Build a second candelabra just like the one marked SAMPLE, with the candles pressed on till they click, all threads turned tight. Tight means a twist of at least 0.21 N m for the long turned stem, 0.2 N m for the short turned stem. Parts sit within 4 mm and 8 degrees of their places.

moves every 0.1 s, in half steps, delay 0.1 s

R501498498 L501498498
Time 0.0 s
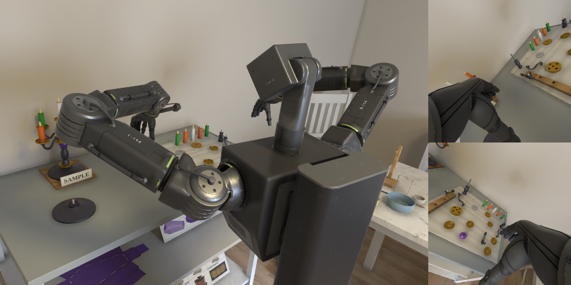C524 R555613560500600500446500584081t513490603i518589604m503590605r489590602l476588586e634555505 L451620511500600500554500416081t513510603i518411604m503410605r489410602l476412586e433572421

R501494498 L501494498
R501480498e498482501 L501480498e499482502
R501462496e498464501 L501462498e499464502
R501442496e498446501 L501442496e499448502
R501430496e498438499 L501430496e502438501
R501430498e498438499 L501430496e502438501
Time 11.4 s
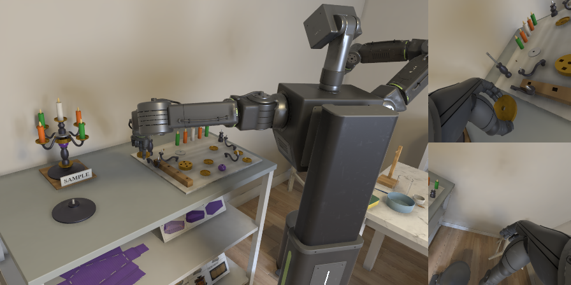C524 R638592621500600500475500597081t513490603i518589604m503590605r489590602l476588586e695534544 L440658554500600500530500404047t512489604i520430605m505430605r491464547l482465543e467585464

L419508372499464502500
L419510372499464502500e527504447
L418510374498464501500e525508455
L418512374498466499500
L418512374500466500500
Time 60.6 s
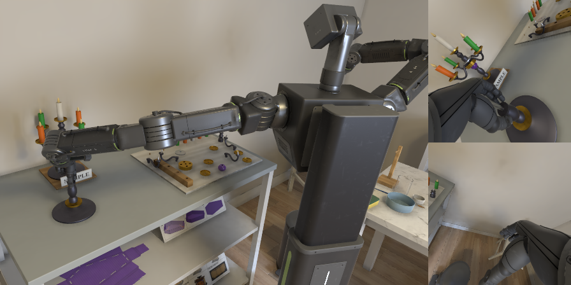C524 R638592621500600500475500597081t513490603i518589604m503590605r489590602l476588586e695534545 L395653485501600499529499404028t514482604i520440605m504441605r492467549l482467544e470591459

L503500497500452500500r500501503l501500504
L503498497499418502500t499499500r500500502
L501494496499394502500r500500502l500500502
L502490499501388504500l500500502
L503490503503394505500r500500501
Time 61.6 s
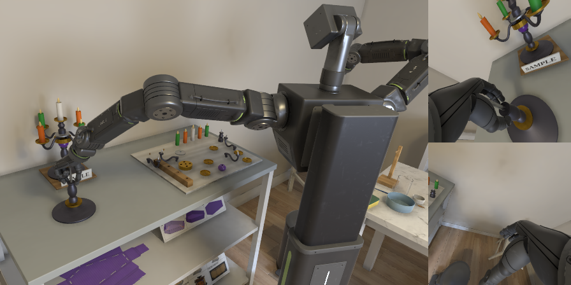C524 R638592621500600500475500597081t513490603i518589604m503590605r489590602l476588586e695534545 L395653485502600499598498481028t513481604i520441605m505440605r492467555l482467550e473566455

L501498498501386502500
L499496496499370504500
L499496496499362504500i500501500m500501500
L503498497499374502500t500496500i500505500m500505500
L505498497499394502500
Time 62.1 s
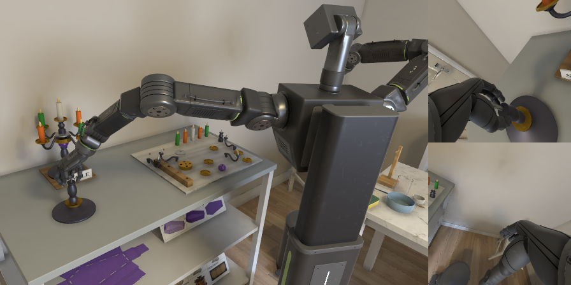C524 R638592621500600500475500597081t513490603i518589604m503590605r489590602l476588586e695534544 L395653486501600501588499548028t513481604i520441605m505441605r491466555l482467550e469568462

L505498497498428499500t500496500i500505500m500505500
L505498497498458499500t500501500i500505500m500501500
L505498497498496499500t501495499i499502499m500503499
L505498497500530500500t501486496i499505498m500506497r500500498l500499498
L503498497500568500500t502479494i498509497m499510496l500500498
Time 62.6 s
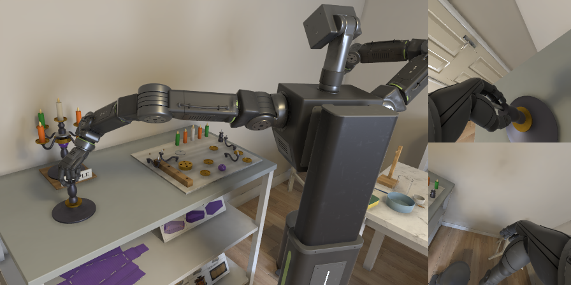C524 R638592621500600500475500597081t513490603i518589604m503590605r489590602l476588586e695534544 L395653486500600500556500583022t512479604i521446606m505444606r491466555l482467550e466575468

L503498497500600500500t502479493i498510497r500500498l501500498
L503498497500622500500i498510497m500510496r500500498l501500498
L503498497501634498500r500500498
L503498497501626498500t500480494m500508497r500500498l500500498
L504498499502610501500r500500498l500500498
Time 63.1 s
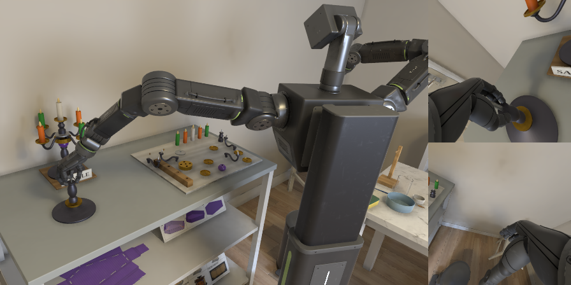C524 R638592621500600500475500597081t513490603i518589604m503590605r489590602l476588586e695534544 L395654485501600500596499527019t515477604i520446605m505446605r491466552l483467547e470566462

L502498499502594501500e515500469
L501496496501584502500t498481494i499511497r500499498l500499498
L499496496501584502500
L501498496501586502500
L502498499502592501500t497481493m501509496r500499498l500499499
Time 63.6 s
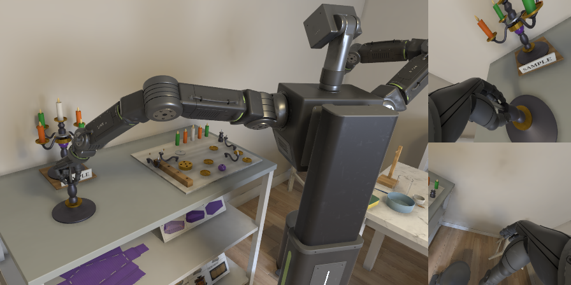C524 R638592621500600500475500597081t513490603i518589604m503590605r489590602l476588586e695534545 L395653485501600499594498465019t515477604i520445605m504446605r492466549l482466544e473567454

L502500499502608501500
L502502501502620501500t497486495i498509497m500507497
L504500501504614501500t499495499i499503499m499503499r500500501
L504500501504594501500t500501500i500499500m499500500l500501501
L502498501504544501500t500502500m500499500
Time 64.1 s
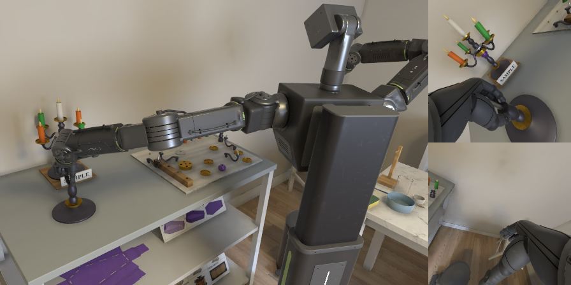C524 R638592621500600500475500597081t513490603i518589604m503590605r489590602l476588586e695534545 L395654485501600498555498417019t514476604i520444605m505445605r492465548l482465543e474587450

L502498499502490501500t500502500i500498500m500499500
L503496497500434500500t500502500i500498500m500498500
L503494495498398499500t500503500i500497500m500497500
L503490497499390502500t500502500
L502490501501398504500
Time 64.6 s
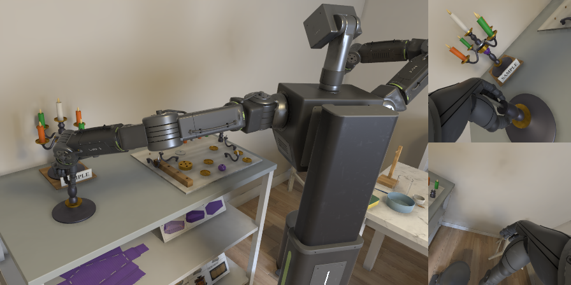C524 R638592621500600500475500597081t513490603i518589604m503590605r489590602l476588586e695534545 L395654485502600498567497425027t514480604i521440606m505442605r492465549l481466544e474587449

L503494505503408505500e490394530
L505496505503414503500
L505500505504416501500r500500502l500500501
L505502503504416501500t499500500i499500500
L503502503502408501500r500502503l501501504
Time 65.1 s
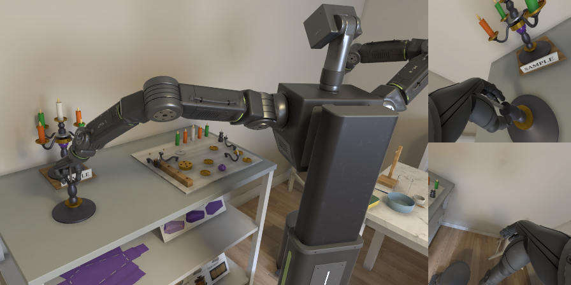C524 R638592621500600500475500597081t513490603i518589604m503590605r489590602l476588586e695534545 L395653485501600499596499473028t514481604i521440606m505441605r492465549l481466544e473567454

L501500498501392502500t498500500m501499500r500502503
L499496498501376504500r500502503l500500503
L499496496499364504500r500500502l500500501
L501496496499368504500t500496500i500506500m500505500r500499503l500500502
L505498497499386502500r500499502
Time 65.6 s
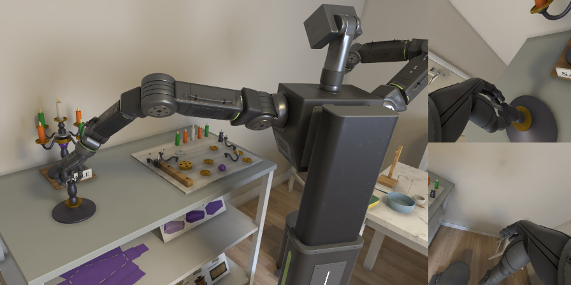C524 R638592621500600500475500597081t513490603i518589604m503590605r489590602l476588586e695534545 L394653485501600501586499551028t513481604i520440606m505440605r492467554l482467548e469567462

L507498498498416499500t500498500i500506500m500505500
L507498498498450499500t500501500i500506500m500505500
L505498497500484500500t501497499i500503499m500502499
L504498499500520500500t502488497i499506498m500504498r500500498l501500499
L502498499500556500500t502480494i498509496m499507496l501500498
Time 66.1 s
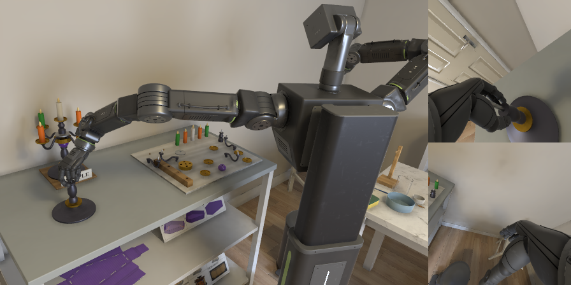C524 R638592621500600500475500597081t513490603i518589604m503590605r489590602l476588586e695534544 L395653485500600500556500583021t512480604i521446606m505446605r492466555l482467550e466575468

L502498499500590500500t502479493i498511496m499509496r500500497
L502498499500616500500l500500498
L502498499501632498500t502480494m500508497r500500498l500500498
L502498499501630498500r500500498
L504498499501616498500r500500498l500500498
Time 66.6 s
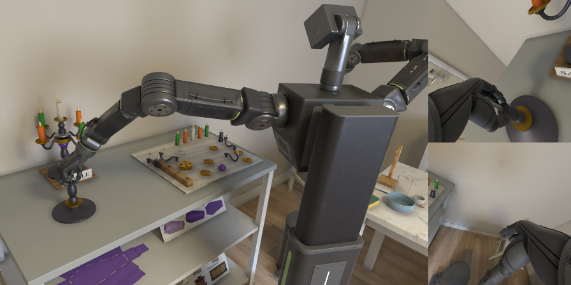C524 R638592621500600500475500597081t513490603i518589604m503590605r489590602l476588586e695534544 L395654485501600500595499531019t512477604i520446605m504447604r492466552l482467547e469567462

L504498499502598501500e516492471
L501496496501588502500i498513496r500500498l500499498e520526449
L501496496501584502500
L501496496501586502500
L502498499502590501500t500482494r500499498l500499498
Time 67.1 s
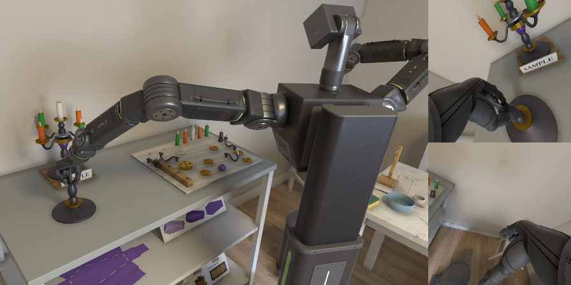C524 R638592621500600500475500597081t513490603i518589604m503590605r489590602l476588586e695534545 L395654485501600499594499467018t514477604i521445605m504447605r492467549l482466544e473567454

L502500499502604501500
L504500501502618499500t498484495i497512496m500506497r500499499
L506500502502616501500t499493498i499505499m500503499r500500501l500500501
L506500502504602501500t500501500i501500500m500500501
L504498501504572501500t501502500i501499500m500499500r500501501
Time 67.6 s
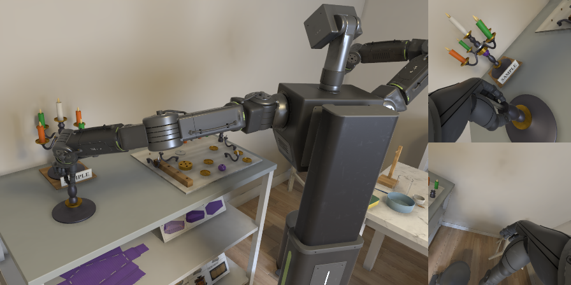C524 R638592621500600500475500597081t513490603i518589604m503590605r489590602l476588586e695534544 L395654485501600498552498414019t514476604i521444606m504446605r492466548l482465543e474587450

Lt501502500i500498500m500499500
Lt500503500i499498500m500499499
L504492499t500503500i500497500m500498500
Lt500502500i500498500
Lm500499500
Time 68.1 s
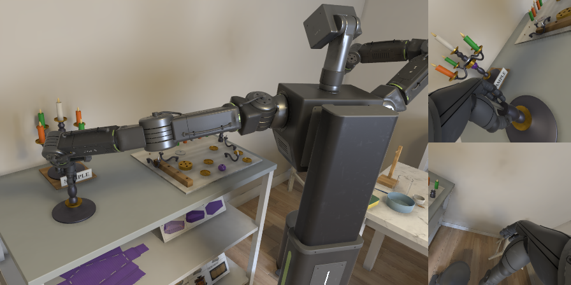C524 R638592621500600500475500597081t513490603i518589604m503590605r489590602l476588586e695534545 L395654485500600500530500404026t515480604i521441606m504443605r492467549l482465544e470591458

hold
L502500499500482500500t499500500i499499500m501499500r500500502l500500501
L502500499500460500500m501498500l501502503
L503498497498426499500t498500500i499500499r500499504
L501494496499398502500r500500503l500501502
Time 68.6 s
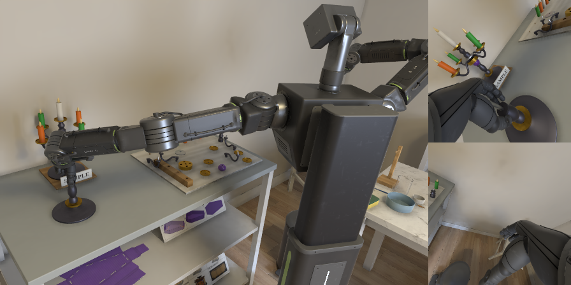C524 R638592621500600500475500597081t513490603i518589604m503590605r489590602l476588586e695534545 L395654486501600499536499407028t514481604i521440606m505442605r492467550l482466545e471591456

L503492497501390502500i500501500l500500501
L502490501503396505500r500500502l500500501
L503494503503406503500l500501502
L503496505503412503500l500500501e480398552
L505500505504416501500r499500501l500500502
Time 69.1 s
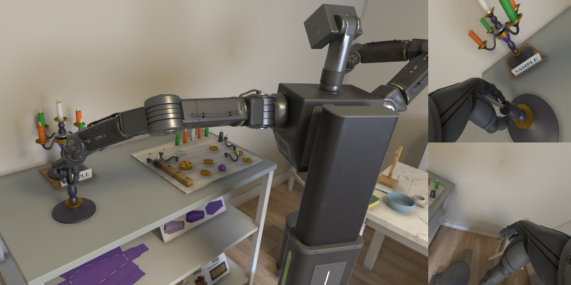C524 R638592621500600500475500597081t513490603i518589604m503590605r489590602l476588586e695534545 L394653485501600498589499455028t513481604i520440606m505440605r492466554l482468548e475576448

L505502503504416501500
L504502501502410501500r500500501e483472547
L501500498501394502500
L499498498499378504500
L499496498499366504500
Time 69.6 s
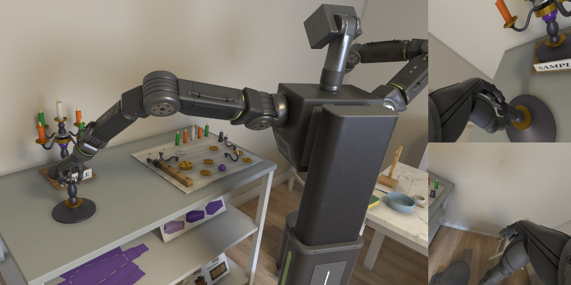C524 R638592621500600500475500597081t513490603i518589604m503590605r489590602l476588586e695534545 L395654486502600500599498514028t513481604i520441606m505440605r492466555l482467550e471565458

L501496496499366504500t500497501i500505500m500503501
L503496497499382502500i500506500m500504501
L505498497500408500500t500496500i500506500m500505500
L505498497500444500500t500501500i500506500m500506500
L505500497500478500500t500498499i499502499m500502499
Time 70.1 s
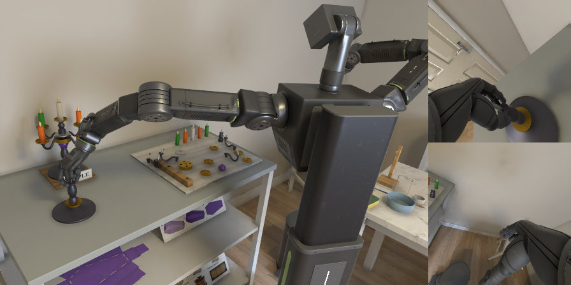C524 R638592621500600500475500597081t513490603i518589604m503590605r489590602l476588586e695534544 L394653486500600501561500579022t512479605i521446606m505444606r492466555l482467550e467574467

L505498497500514500500t501489497i499505498m500504498r500500499l500500499
L504498499500548500500t502481495i498508497m500507497r500500497l501500498
L502496499500584500500t503477493i498511496m500509496
L502498499500612500500l501500498
L503498497500630500500t502479493i498512496m500509496r500500498l501500498
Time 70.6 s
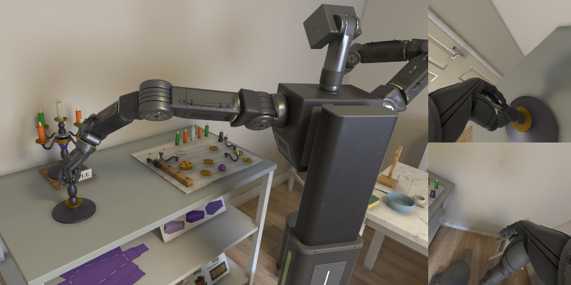C524 R638592621500600500475500597081t513490603i518589604m503590605r489590602l476588586e695534544 L395654486500600500576500565019t513477604i520447605m505446605r492466553l483467548e467572466

L505498497500632500500r500500498
L505498497500618500500t501479493r500500498l500500498
L505498497500602500500e514490473
L503496497500590500500r500500498l500500498e516520457
L501496496499584502500
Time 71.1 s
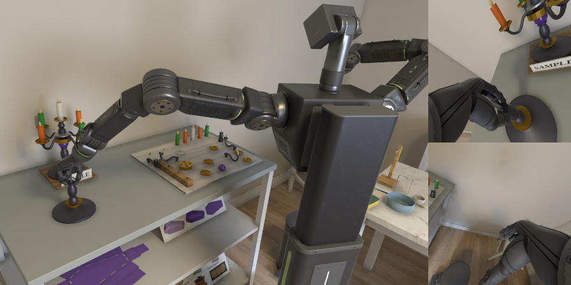C524 R638592621500600500475500597081t513490603i518589604m503590605r489590602l476588586e695534545 L395654486501600500600499497018t513477604i520446605m505446605r492466551l483467546e471564459

L501496496501584502500
L501498496501586502500r499499498l500499499
L501498496502598501500
L502500499502614499500
L504500499504618499500t499490497i499507498m500505498
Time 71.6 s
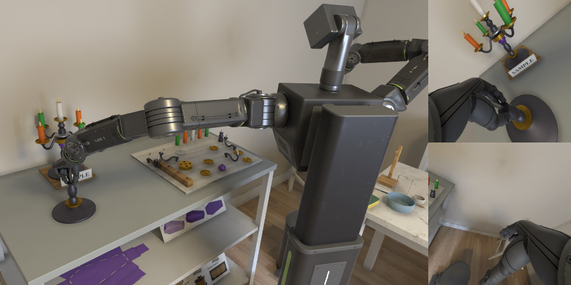C524 R638592621500600500475500597081t513490603i518589604m503590605r489590602l476588586e695534544 L395654485501600498579498438019t515476604i521445606m506446605r491466548l482466544e475578448

L504500501504608499500t499501500i500501500m500501500r501501501l500501500
L504498501t500502500i500499500m500499500
L502496501502518501500t500503500m500499500
L502496499499462502500t500502500i499499500m500499500
L503494497499414502500t500503500i500498500m500498500
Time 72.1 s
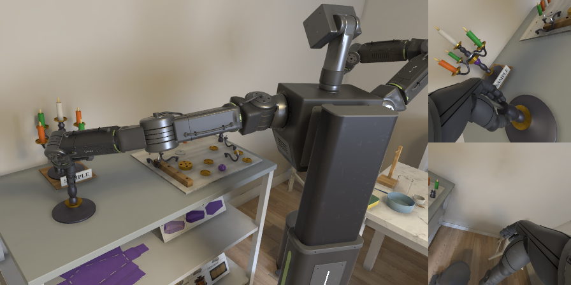C524 R637592621500600500475500597081t513490603i518589604m503590605r489590602l476588586e695534545 L394654485501600499540499408023t515479604i521443606m506443605r492467549l482467544e471591455

L503492497501392502500i500497500m500497500
L502490499503392503500i500498499
L503492503503402505500
L503496505503412503500e484396543
L505500505504416501500m500501500
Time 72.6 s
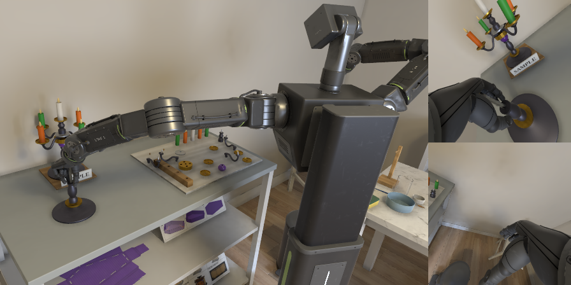C524 R638592621500600500475500597081t513490603i518589604m503590605r489590602l476588586e695534545 L394653484501600498588499452029t514481604i521440605m506440605r492467549l482467544e475577448

L507502506504416501500t499500500r499500503l500500502
L505502503502414501500i499500500m499500500l500500503
L502500501501400502500m500499500l500500505
L499498498501382504500t499500500r500499503
L499496498501368504500r500499503
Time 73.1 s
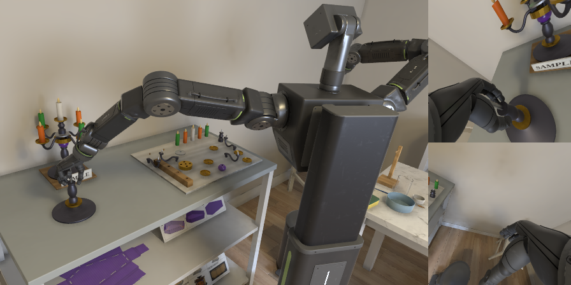C524 R638592621500600500475500597081t513490603i518589604m503590605r489590602l476588586e695534545 L395654486502600500600498509029t514481604i520440605m505440605r492467552l482467548e471565458

L499496496499364504500t499499500i500501500m500502500r500500503l500500502
L501496496498378501500t499496500i500504500m500505500r500500502
L505498497498400499500m500505500
L507498498500432500500t500496500i500504500m500505500
L507498498500466500500t501501500i500504500m500505500
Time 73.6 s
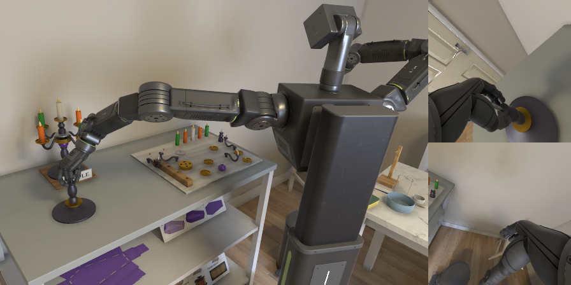C524 R638592621500600500475500597081t513490603i518589604m503590605r489590602l476588586e695534545 L394654486500600500567500574024t512480604i520443605m505444605r492466555l482467550e467573466

L505498497500504500500i500504500m500500499
L502498499500536500500t501495499i500501499m500503498
L502498499500574500500t501487497i499504498m499506497r500500498l501500498
L502498499500604500500t501484496i499506498m499508497
L502496499500626500500r500500497
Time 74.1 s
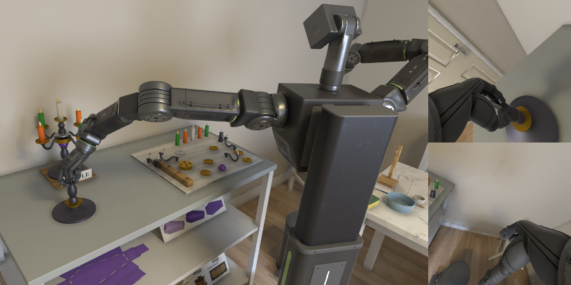C524 R638592621500600500475500597081t513490603i518589604m503590605r489590602l476588586e695534544 L395654486500600500573500568020t513478604i520445604m505446605r492466554l482467549e467573466

L502498499500634500500t501484496i499507499l501500498
L505498497500624500500t501482495i499507498m500508497r500500498
L505498497500608500500t500480493i499509497m500509496r500500498l501500498
L503498497500592500500t500481494r500500498l500500498e514502471
L501496496501584502500t499483494m500511496r500500498
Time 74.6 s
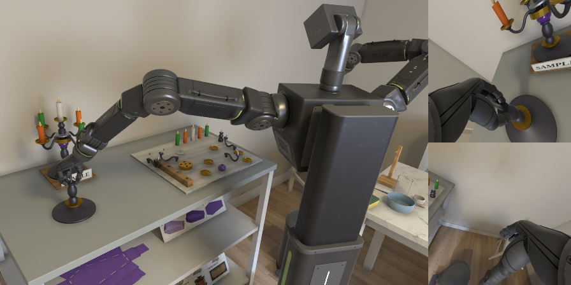C524 R638592621500600500475500597081t513490603i518589604m503590605r489590602l476588586e695534545 L395654485501600500600499494018t514476604i520445605m505445605r492466551l483467546e471564459

L499496496501582502500i498511497r500500498l500500498
L501496498501584502500
L501498498502590501500
L502500499502606499500t497482494m500509496r500499499l500499499
L504500501502616499500t498487496i499507498m500506497
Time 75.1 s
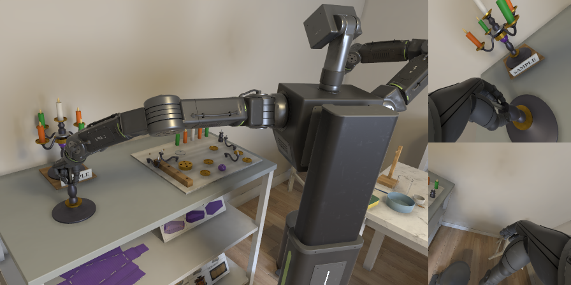C524 R638592621500600500475500597081t513490603i518589604m503590605r489590602l476588586e695534544 L395654485501600498581499442018t515476604i520445605m505447605r492466549l482467544e475576448

L504500501504612499500t499496499i500502499m500502499r499500500l500500501
L504498501504594501500t500501500i500499500m500500501r500501501l500501501
L502496501504562501500t500502500m500499500
Lt500503500i500499500m500499500
Lt500503500i500498500m500498499
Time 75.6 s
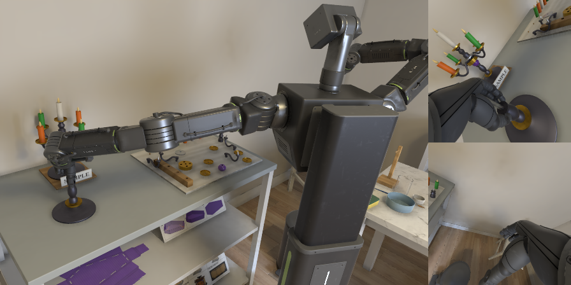C524 R637592621500600500475500597081t513490603i518589604m503590605r489590602l476588586e695534545 L394654485500600500532500405022t515478604i520443605m505444605r492467549l482467545e471591456

Lt500503500
Lt500501500
hold
L502498499500494500500
L502500499500476500500t499500500m500499500r500500501l500500501
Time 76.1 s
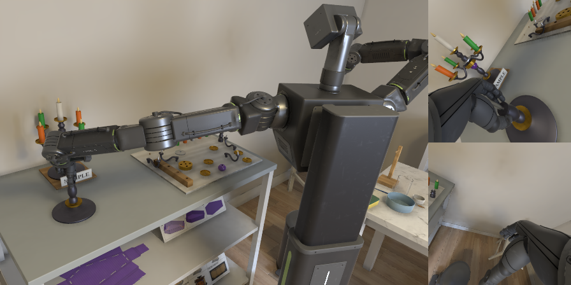C524 R638592621500600500475500597081t513490603i518589604m503590605r489590602l476588586e695534545 L395654485500600500529500404027t515480604i520441605m505442605r492467549l482467545e470591459

L503500497500452500500m500498500r500500503
L503496497498418499500t498500500l500499503
L503492497499394502500m501499500l500500503
L502490499501390502500r500500502
L501490502503398505500
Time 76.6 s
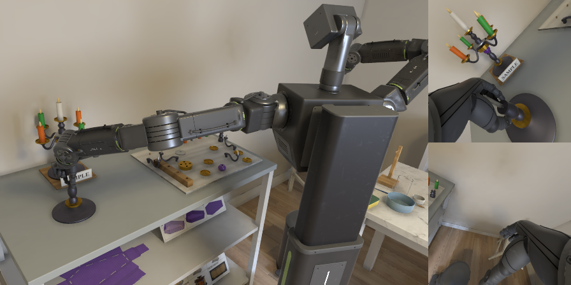C524 R638592621500600500475500597081t513490603i518589604m503590605r489590602l476588586e695534545 L395654485502600498567497426028t513481604i520440605m505440605r492467552l482467548e474587449

L503494505503408503500r500500502l501500501e487396534
L505498505503414503500l501500501
L505502505504416501500
L505504503504416501500r500499501l500500501
L504502501502406501500
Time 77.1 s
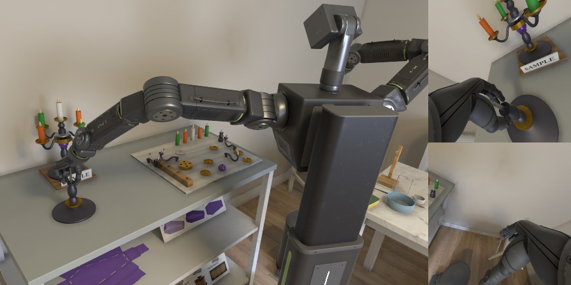C524 R638592621500600500475500597081t513490603i518589604m503590605r489590602l476588586e695534545 L395654485501600499598499479028t513481604i520440605m506440605r492467554l482468549e473567454

L501498498501388502500
L499496498499372504500
L499496498499364504500
L501498496499370504500t499496500i500505500m500504500
L503498497499390502500
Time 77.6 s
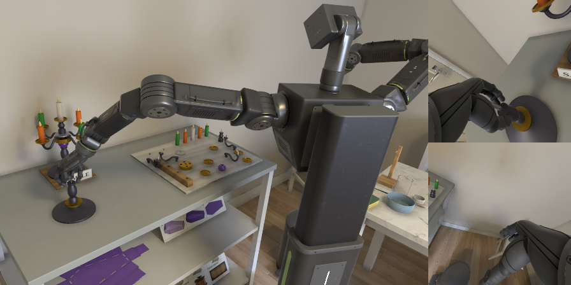C524 R638592621500600500475500597081t513490603i518589604m503590605r489590602l476588586e695534545 L395654486501600501590499545028t513481604i520440605m506440605r492466555l482467550e469568462

L505498497498420499500i500505500m500504500
L505498497498452499500t501502500i500505500m500504500
L505498497500488500500i500505500m500499500
L505498497500522500500t501495499i499502499m500501499
L505498497500560500500t501486497i498505498m499505498r499500498l500499498
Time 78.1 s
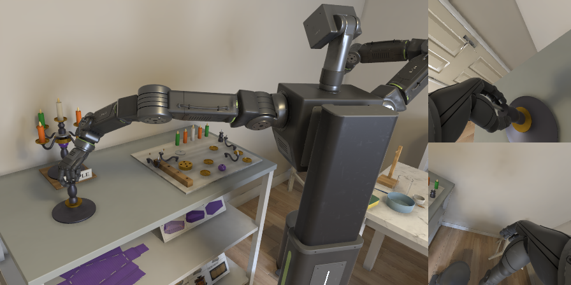C524 R638592621500600500475500597081t513490603i518589604m503590605r489590602l476588586e695534544 L394654486500600500556500583023t512481604i521447606m506444605r492466555l482467550e466576468

L503498497500594500500t501483496i498507497m499507498l501500498
L503498497500620500500t501487497m500505499r500500497l501500498
L503498497501634498500t500485496i499508497m500505498l501500498e531450448
L505498497501630498500t500483495i499509497m500506498r500500498
L505498497501614498500t500481494i499510497m500507497r500500498l500500498
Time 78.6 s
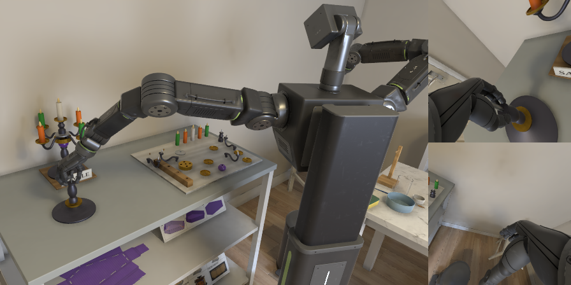C524 R638592621500600500475500597081t513490603i518589604m503590605r489590602l476588586e695534544 L394654486500600500592500538019t514478604i520447605m505446605r492466552l483467547e469567462

L505498497502598501500t500481494r500500498l500500498
L501496496501586502500i498511496m500508497r500500498
L499496496501584504500r500500498l500500498
L499496496501584504500
L501498496501586502500
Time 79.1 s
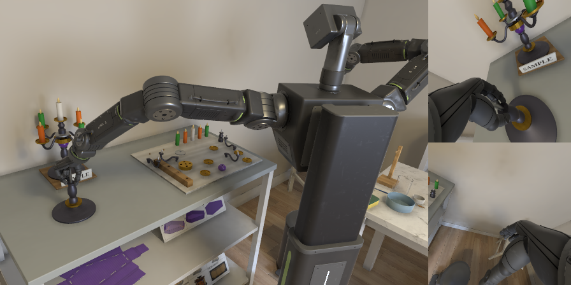C524 R638592621500600500475500597081t513490603i518589604m503590605r489590602l476588586e695534545 L395654486501600499594498466019t514477604i520446605m505446604r492466549l482467544e473567454

L503500497502598501500t498482494r500499499l500499499
L503500497502614499500t497484495i498511497m500507497
L502500499504616499500t498493498i499505499m500503499
L504500501504604501500t500501500i500501500m500501500r500501501l500501501
L502498501504560501500t500502500i500500499m500499500
